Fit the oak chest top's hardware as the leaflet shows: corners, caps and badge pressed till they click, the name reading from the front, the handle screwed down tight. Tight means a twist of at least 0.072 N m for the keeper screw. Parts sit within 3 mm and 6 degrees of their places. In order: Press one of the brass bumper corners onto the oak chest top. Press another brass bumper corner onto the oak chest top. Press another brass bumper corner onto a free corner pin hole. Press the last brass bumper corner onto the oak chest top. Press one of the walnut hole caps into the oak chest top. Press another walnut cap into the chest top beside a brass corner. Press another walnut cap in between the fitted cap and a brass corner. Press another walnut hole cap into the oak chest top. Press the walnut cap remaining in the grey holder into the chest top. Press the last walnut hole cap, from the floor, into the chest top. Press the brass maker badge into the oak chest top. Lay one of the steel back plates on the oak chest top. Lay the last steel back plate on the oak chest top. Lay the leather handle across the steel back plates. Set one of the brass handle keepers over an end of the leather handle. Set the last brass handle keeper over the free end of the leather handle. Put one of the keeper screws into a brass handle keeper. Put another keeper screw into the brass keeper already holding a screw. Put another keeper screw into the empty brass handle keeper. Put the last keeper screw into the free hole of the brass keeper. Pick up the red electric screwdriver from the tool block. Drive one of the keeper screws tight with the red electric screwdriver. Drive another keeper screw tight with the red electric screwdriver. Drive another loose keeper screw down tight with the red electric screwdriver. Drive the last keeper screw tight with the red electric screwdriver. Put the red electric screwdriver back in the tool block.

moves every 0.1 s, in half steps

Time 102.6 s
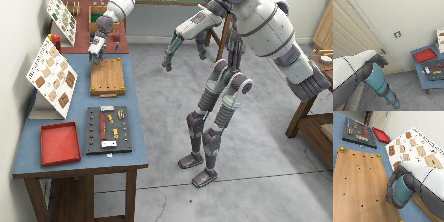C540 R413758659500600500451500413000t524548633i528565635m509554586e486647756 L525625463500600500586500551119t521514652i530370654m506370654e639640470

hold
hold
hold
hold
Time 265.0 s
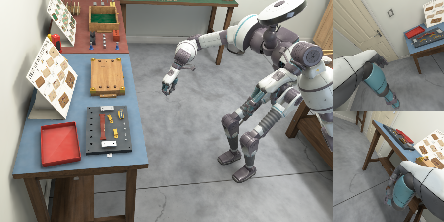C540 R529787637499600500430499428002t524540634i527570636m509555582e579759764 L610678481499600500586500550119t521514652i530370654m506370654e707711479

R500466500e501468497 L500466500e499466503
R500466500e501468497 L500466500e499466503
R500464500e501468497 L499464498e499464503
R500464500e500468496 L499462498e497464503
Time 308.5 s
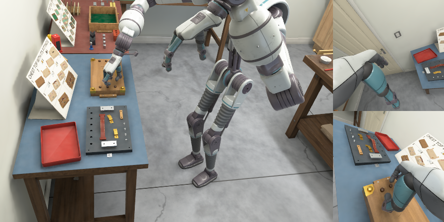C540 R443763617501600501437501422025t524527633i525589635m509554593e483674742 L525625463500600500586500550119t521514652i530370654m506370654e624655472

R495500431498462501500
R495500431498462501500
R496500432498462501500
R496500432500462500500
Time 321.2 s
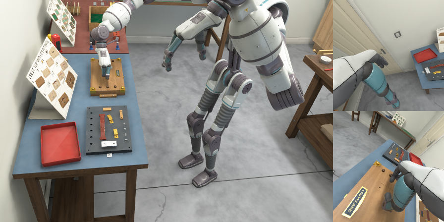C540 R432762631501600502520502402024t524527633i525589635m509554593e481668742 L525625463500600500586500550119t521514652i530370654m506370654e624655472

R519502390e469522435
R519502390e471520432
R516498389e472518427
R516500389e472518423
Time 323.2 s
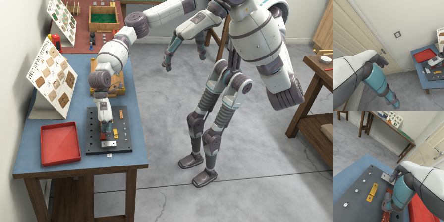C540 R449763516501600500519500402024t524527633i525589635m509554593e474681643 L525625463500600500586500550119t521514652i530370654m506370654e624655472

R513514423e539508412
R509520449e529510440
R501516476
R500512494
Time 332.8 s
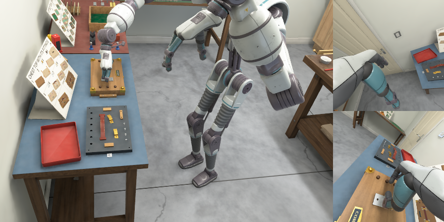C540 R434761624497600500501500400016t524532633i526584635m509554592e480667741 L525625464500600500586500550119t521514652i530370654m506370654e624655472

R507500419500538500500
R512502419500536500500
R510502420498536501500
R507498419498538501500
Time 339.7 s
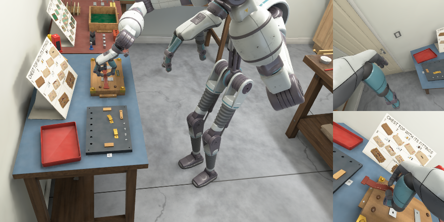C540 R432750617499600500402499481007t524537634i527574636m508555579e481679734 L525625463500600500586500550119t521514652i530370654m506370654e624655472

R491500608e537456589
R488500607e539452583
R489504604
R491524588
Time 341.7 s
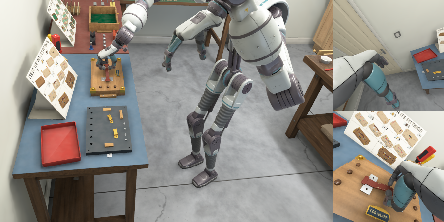C540 R429761649501600500401501483007t524537634i527574636m508555579e493670757 L525625463500600500586500550119t521514652i530370654m506370654e624655472

Rt501508498i501493497
Rt500503499i500498499
Rt500499500i500501500
hold
Rt500498500i500501500
Rt500497500i499504500m500499503
Rt500495500i499507500m500500507
Rt500498500m500498509
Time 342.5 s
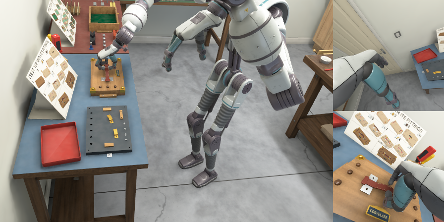C540 R429761649501600500401501483013t524533633i526579636m508555583e493670757 L525625463500600500586500550119t521514652i530370654m506370654e624655472

Rm500499509
Rt500502500m500500507
hold
Rm500501503
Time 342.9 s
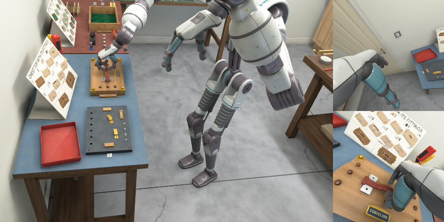C540 R429761649501600500401501483013t524534634i526581636m508554591e493670757 L525625463500600500586500550119t521514652i530370654m506370654e624655472

R500496500t500499500i500502500
R499484498t500495500i499505500
R500472496500498500500t500494500i499506499
R503478477500488500500
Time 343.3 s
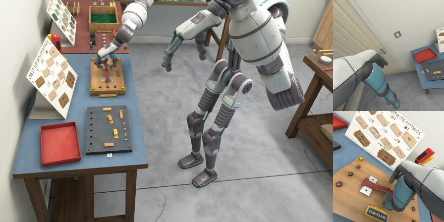C540 R429757649501600500402501482020t524530633i525587635m508555593e493669757 L525625463500600500586500550119t521514652i530370654m506370654e624655472

R507492456500476500500
R509500440500468500500i500501500e483506479
R511500433498464501500
R511500433498462501500
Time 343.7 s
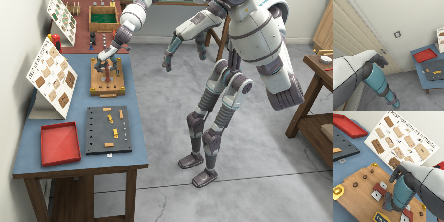C540 R430757637501600500408500462022t524529634i525588635m508555593e489670753 L525625463500600500586500550119t521514652i530370654m506370654e624655472

R513500432498462501500
R513500432500462500500
R512500430500462500500
R510500431498462501500
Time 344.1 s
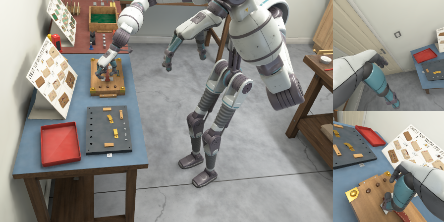C540 R433757623500600500422501438022t524529634i525588635m508555593e485673746 L525625463500600500586500550119t521514652i530370654m506370654e624655472

R512500430498462501500e475502461
R511500433498462501500
R512500430497462499500
R513502432499462498500
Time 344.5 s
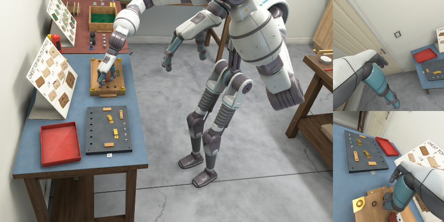C540 R436758606500600500446500416022t524529634i525588635m508555593e480674736 L525625463500600500586500550119t521514652i530370654m506370654e624655472

R511500433500462500500
R510500431500462500500
R512502430499462498500
R512500430498462501500
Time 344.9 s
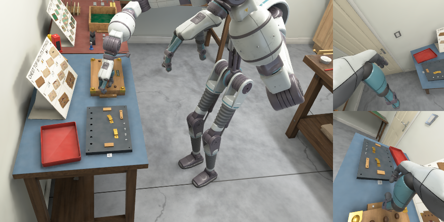C540 R438758591501600500471500404022t524529634i525588635m508555593e474676724 L525625463500600500586500550119t521514652i530370654m506370654e624655472

R513498432498462501500e477500436
R515500431500462500500e478502431
R512500430500462500500e481508428
R513504432500462500500e486514426
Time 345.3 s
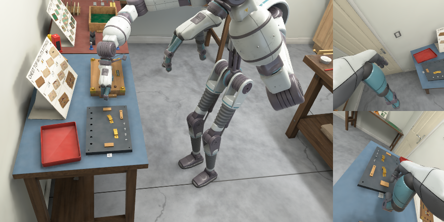C540 R441758577500600500499500400022t524529634i525588635m508555593e470677709 L525625463500600500586500550119t521514652i530370654m506370654e624655472

R510500431500462500500
R510496431500462500500
R513502434500462500500
R512504441500462500500
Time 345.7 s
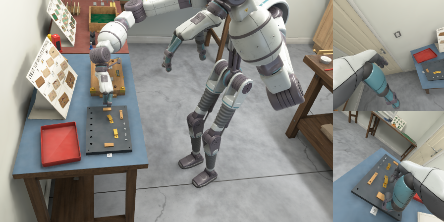C540 R443758563500600500527500404022t524529634i525588635m508555593e468680692 L525625463500600500586500550119t521514652i530370654m506370654e624655472

R509506449500466500500
R508522451500476500500
R509542453500488500500e508518436
R507546465500496500500
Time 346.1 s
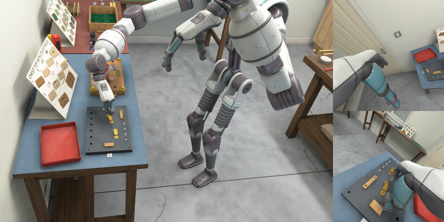C540 R445765552501600500542499409022t524529634i525588635m508555593e469684676 L525625463500600500586500550119t521514652i530370654m506370654e624655472

R503534481
R501518493
hold
hold
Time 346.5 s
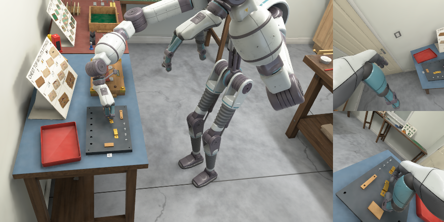C540 R445768551501600500542499409022t524529634i525588635m508555593e470686673 L525625463500600500586500550119t521514652i530370654m506370654e624655472

hold
R507508497
R512512493501500502500
R516516491
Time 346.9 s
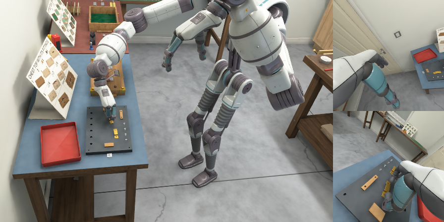C540 R447769550500600500542500409022t524529634i525588635m508555593e471687672 L525625463500600500586500550119t521514652i530370654m506370654e624655472

R511514491
R508516494
R504514498
hold
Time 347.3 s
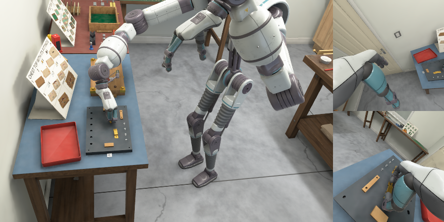C540 R449773549500600500542500409022t524529634i525588635m508555593e472689671 L525625463500600500586500550119t521514652i530370654m506370654e624655472

hold
Rt500502500i500498500
Rt500505500i500495500
hold
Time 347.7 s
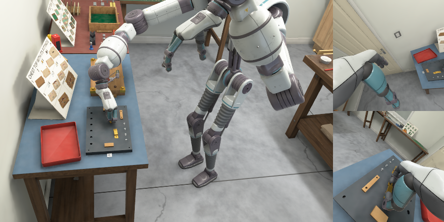C540 R449772549500600500542500409018t524532634i525585635m508555593e472689671 L525625463500600500586500550119t521514652i530370654m506370654e624655472

Ri500495500
Ri500495500
Rt500501499i500495500
Rt500502499i500495500
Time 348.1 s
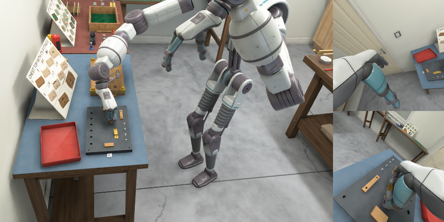C540 R449772549500600500542500409012t524534633i526579635m508555593e472689671 L525625463500600500586500550119t521514652i530370654m506370654e624655472

Rt500503500i500495500
Rt501500500i500499500
R500502500t501503499i501497498m500500497
Rt501506497i501494496m500499496
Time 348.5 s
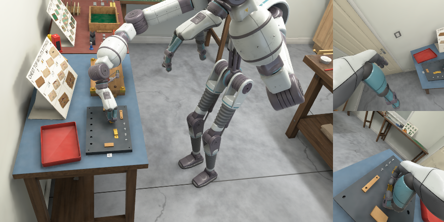C540 R449772549500600500542500409012t524534633i526579636m508555592e472689671 L525625463500600500586500550119t521514652i530370654m506370654e624655472

Ri501494497
R500498500t500507498i501492497m500500496
R500488500m500500496
R499470498m500500496
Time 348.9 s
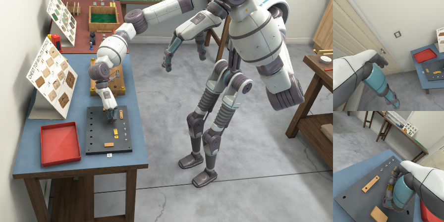C540 R449771549500600500542500409012t524534634i526579636m509554586e471688671 L525625463500600500586500550119t521514652i530370654m506370654e624655472

R497442499t501507497m500500496e486470512
R499420503e480458519
R499406513m500500496e479452528
R497410525500502500500e481456538
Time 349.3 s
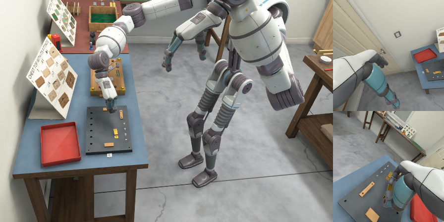C540 R448754550499600500541500409012t524534634i526579636m509554582e468681676 L525625463500600500586500550119t521514652i530370654m506370654e624655472

R491438541500514500500m500500497e488466559
R488478555501530497500m500501498e494482574
R485498569499538498500e500486589
R483500579499538498500e504484598
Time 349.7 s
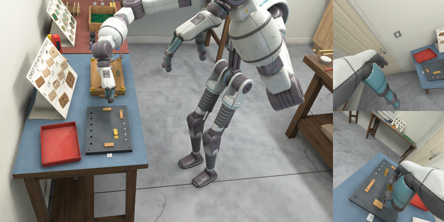C540 R446748563499600500521500402012t524534634i526578636m509555579e466675691 L525625463500600500586500550119t521514652i530370654m506370654e624655472

R483498585500536500500
R484502587500536500500
R483500583499538498500
R483500583499538498500
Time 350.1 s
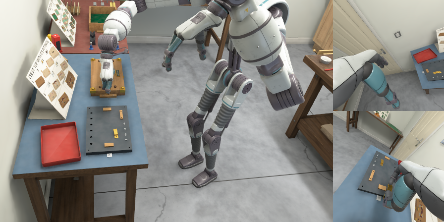C540 R442748581500600500493500400012t524534634i526578636m509555579e469672711 L525625463500600500586500550119t521514652i530370654m506370654e624655472

R485502584500538500500
R485502584500538500500e524482579
R483500583500538500500e525480574
R483500583500536500500
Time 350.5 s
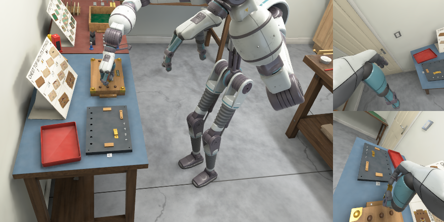C540 R439748599500600500466500406012t524534634i526578636m509555579e474668728 L525625463500600500586500550119t521514652i530370654m506370654e624655472

R485504584502536499500
R483500583502538499500
R483500583500538500500
R483502585500538500500
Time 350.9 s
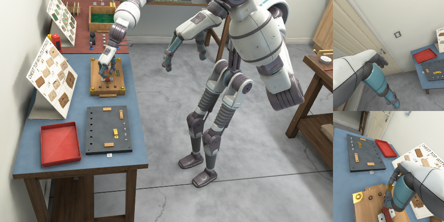C540 R436748616500600500441500419012t524534634i526578636m509555579e481666742 L525625463500600500586500550119t521514652i530370654m506370654e624655472

R485502584501538502500
R485502582503538501500
R483502583502536499500e530478546
R483500583502536499500e529474544
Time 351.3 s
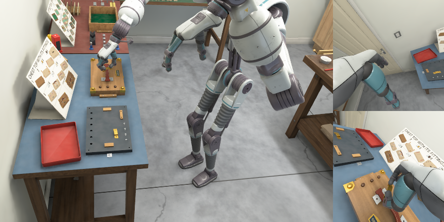C540 R432748635500600500421500438012t524534634i526578636m509555579e488663754 L525625463500600500586500550119t521514652i530370654m506370654e624655472

R483500583500538500500e529476542
R485504584502538499500
R485504584502538499500
R482498581501538502500
